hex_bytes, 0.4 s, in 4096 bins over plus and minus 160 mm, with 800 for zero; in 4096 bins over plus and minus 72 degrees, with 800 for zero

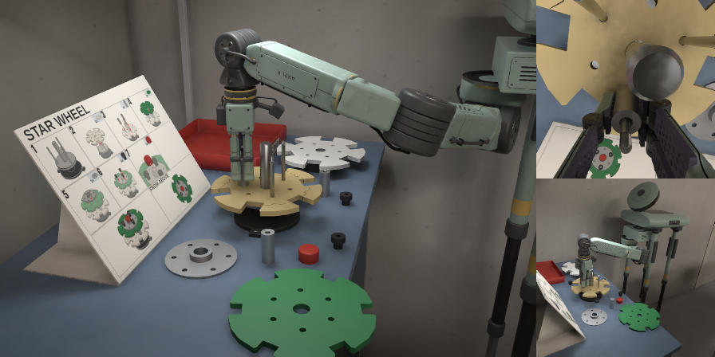R -57 415 1024, 0 100 0, -2 0 -100, 21. Base. Camera 1380, -1 39 92, 100 1 0

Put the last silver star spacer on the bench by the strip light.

7FF7FF6CE800800800DE8800800800
